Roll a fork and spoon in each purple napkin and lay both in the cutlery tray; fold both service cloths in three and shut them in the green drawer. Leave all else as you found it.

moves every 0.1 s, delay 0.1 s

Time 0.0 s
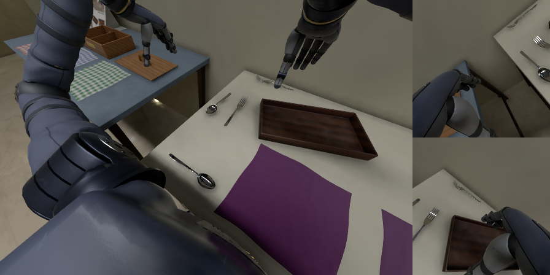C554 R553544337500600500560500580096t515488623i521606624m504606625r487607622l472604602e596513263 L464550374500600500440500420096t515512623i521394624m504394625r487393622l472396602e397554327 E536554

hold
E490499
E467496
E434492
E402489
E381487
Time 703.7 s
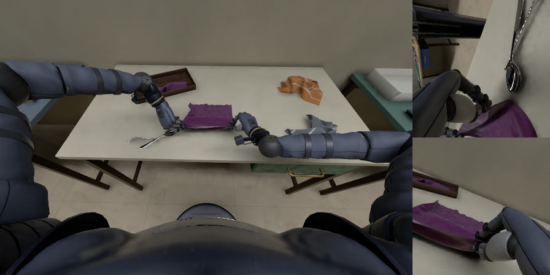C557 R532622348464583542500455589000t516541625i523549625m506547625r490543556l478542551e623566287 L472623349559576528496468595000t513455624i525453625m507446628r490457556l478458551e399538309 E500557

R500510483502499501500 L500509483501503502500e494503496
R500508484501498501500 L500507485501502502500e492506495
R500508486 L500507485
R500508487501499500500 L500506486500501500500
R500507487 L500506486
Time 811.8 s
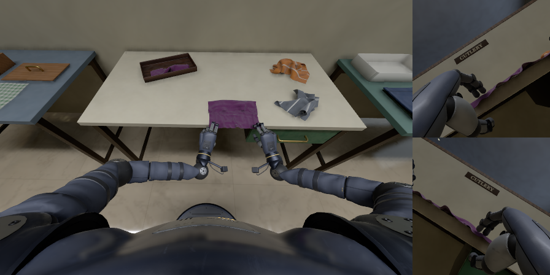C557 R565642355479541589490409540040t516521624i524577625m506577625r490540564l479539558e622592264 L513642356523541588489591461045t515482624i524422625m506422625r490460565l479460559e427610291 E500557

R500500502507500502500t500505500i500497500m500498500r500500501 L500500502507500498500t500497500i500505500m500505500r500500501l500500501
R500498502t501513498i499493499m500494499r500500498l500500499 L501498501i500503500
R499497501t500502500i500496500m500496500r500500501l500500501 L500497501t500499501i500501500r500500501l500500501
R500497501i500497501m500496501r500500501 L499497501t500499500i500503500m500503500r500500501
R500497501t500502500i500499500m500499500r500500501l501500500 L499498501t500495499r500500499
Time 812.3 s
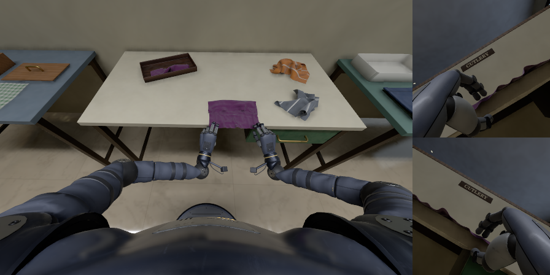C557 R565641356478531592493405530026t516530623i523570625m506571624r490540565l478539558e619595266 L513641357524531592492595470034t515477624i523428625m506428625r490460566l479461559e430611291 E500557

R500497501t501514497i499494499m500494498r500500497l501500497 L500497501t501487497i500508499m500508498r500500497l500500498
R500497501t500502501i500495500m500495500r500500501l501500500 L500497501t500498500i500504500m500504500r499500500l500501500
R499497501501500500500t499498502m500497501r500500501l500500501 L500497501t499501501i500503500m500503501r500500501
R499497500t499497502i501497500m500497501 L500497501t499502501m500500501l500500501
R499497500t500502500i500498500m500499500 L500497501t501490498i499505499m500505499r500499498l500499499
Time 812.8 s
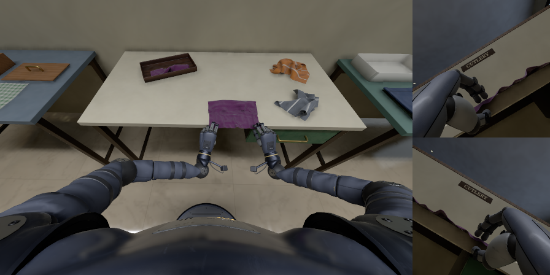C557 R565640356478531593493405530019t515531624i523565625m506565625r490540566l479539559e620594266 L513640358524531592492595470020t515470623i523435625m506434625r490460565l479461559e430611291 E500557

R500497501t501510497i500495499m500495498r500501498l500500498 Lt500498500i500504500m500505500r500500501l500500501
R500498501t500503500i500497500m500496500r500500501l500500501 L501498500t500499501r500500501
R500498501t500503499i500499500m500498500r499500500l501500500 L501497501t499501502i501502501m500503501
R500497501t501510497i499495499m500496499r500500498l500500499 L500496501i500503500m500504500
R500497501t500502501i500496501m500496501r500500501l500500501 L500497501t500496500i500504500m500505500
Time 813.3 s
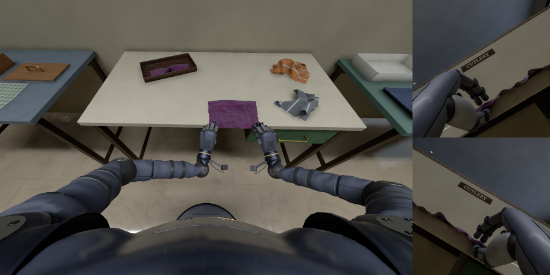C557 R565638357478531593493405530010t515536624i524561625m506561625r490540566l479539559e620594266 L513638358524531592492595470013t515467624i523439625m506440625r490460566l478461560e430610292 E500557

R500497500t499499502i500497501m500497501r500500501l500500501 L500497500t500495500i500505500m500505500
R500497500t499498502i501496500m500497501 L500498500t500495500i500504500m500505500
Rt499503501i500494500m500495500 L500499501t500496500i500505500m500505500
Rt500505500i500494500m500495500 Lt500495500i500505500m500505500
Rt500506500i500494499m500495500 Lt500495500i500505500m500505500
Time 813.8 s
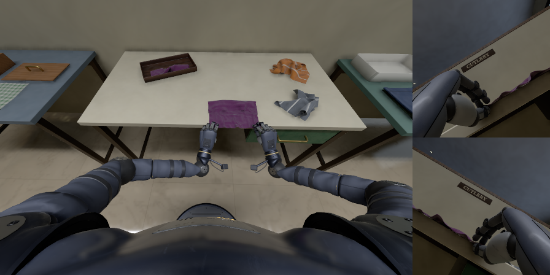C557 R565637357478531593493405530000t515539625i524554626m506555625r490540566l478539560e621593266 L513637359524531592492595470000t515461625i524446625m506447625r490460566l478461560e429610292 E500557

Rt500506499i500494498m500495499 Lt500494499i500506499m500505499
Rt500507499m500494499 L500500499t500493499m500505499
Rt501512496i498494498m500494497r500500499l500500499 Lt500491497i499504498m499505497l501500499
Rt503523490i496489496m499489493r500500497l501500497 Lt502480492i497509496m499510494r500500497l501499498
Rt504532484i494485493m498484490 Lt503470487i495514494m498515491l501500497
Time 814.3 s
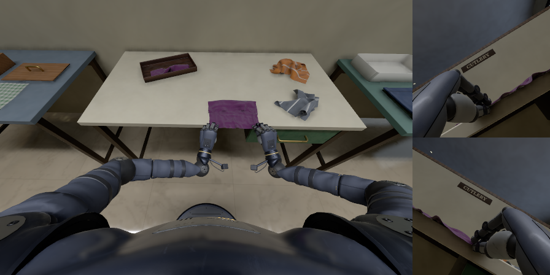C557 R565637357478531593493405530000t515541626i525550626m507552627r490540566l478539559e621593266 L513637359524531592492595470000t515460626i525450626m507449627r490460566l479461560e429610292 E500557

Rr500500497l501501497 Lt504468485i495515493m498517490r500500497l501500497
Rt503530486i494487494r500500497 Lr500500497
Ri493489495l500500498 Li496516493m498516491r500500497l500500498
Rr500500497l500500498 Lr500500497l500500498
Ri497484493l500500498 Lr500500497l500500498
